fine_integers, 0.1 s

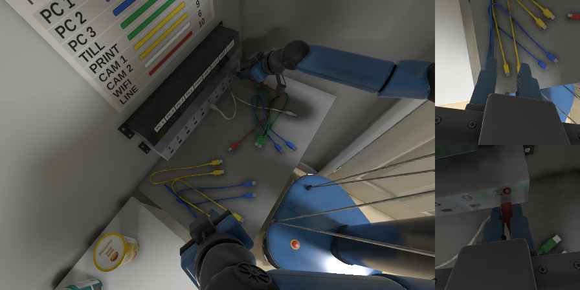R 601 -194 913, 75 -1 -66, -1 -100 1, 13. L 382 288 1057, 46 -15 -87, -31 -95 0, 28. Base. Camera 308 269 1464, 34 -29 -90, -81 -57 -13
60100,-19392,91304,28503,-27,12957,1291,38229,28781,105680,29314,-4665,7613,2819,0,0,0

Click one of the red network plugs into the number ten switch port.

60955,-19363,91275,28464,-53,13030,0,38341,28765,105644,29316,-4665,7598,2819,2,-2,-1
